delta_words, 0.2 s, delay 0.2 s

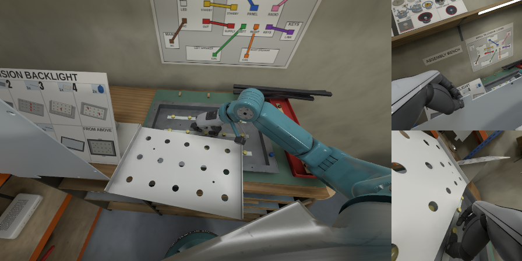R 37 457 349, 1 98 22, -97 -5 24, 12, tips 18 28 107, 18 66 108, 7 44 69. L -434 49 134, 40 91 13, 0 15 -99, 0, tips 14 -42 124, 20 -53 125, 4 -53 125. Base. Head -20 52. Camera 486, 0 79 62, 100 0 0

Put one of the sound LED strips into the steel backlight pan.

R up 14 away 5t500500500i500500500m500500505 L up 1t504474488i500521490m500508495 B500500500 E501500
